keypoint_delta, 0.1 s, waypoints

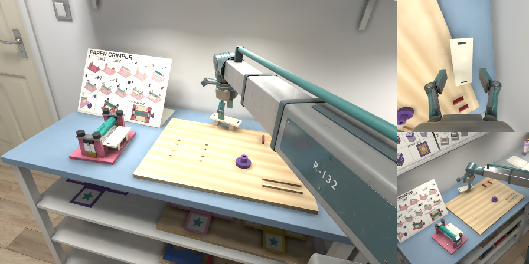R 136 435 893, 14 96 25, 48 -29 83, 69. Base. Camera 529, 3 52 85, 100 -5 0

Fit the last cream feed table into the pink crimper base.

R504525508500500499500500499 B500500500
